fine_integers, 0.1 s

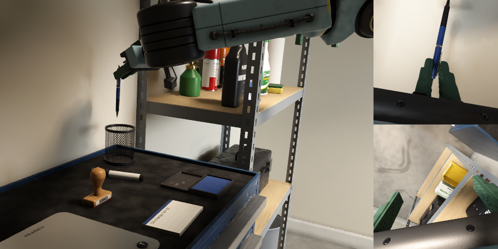R 421 20 357, 0 0 -100, 0 100 0, 110. L 532 540 242, 73 47 -50, -53 85 1, 11. Camera -501 732 351, 91 -34 -22, -33 -94 6
42139,1988,35696,5,31411,6,11000,53174,54014,24170,-5784,20275,3480,1104

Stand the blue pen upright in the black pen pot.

42122,1996,35689,1,31413,6,11000,53225,54107,23182,-5800,20398,3483,21
